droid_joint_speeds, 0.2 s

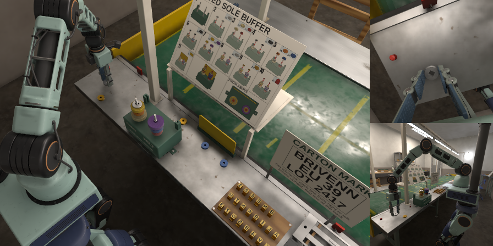R joints -38 58 9 83 -12 39 54, 443 397 45, 0 1 -100, -5 -100 -1, 35. Torso joints 398. Base. Camera 36 -508 1060, 40 41 -82, 72 -70 0

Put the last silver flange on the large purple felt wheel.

[0.26, -0.49, 0.11, 0.49, -0.07, 0.02, -0.41, 0.83, -0.001, 0.000, 0.000, 0.00]
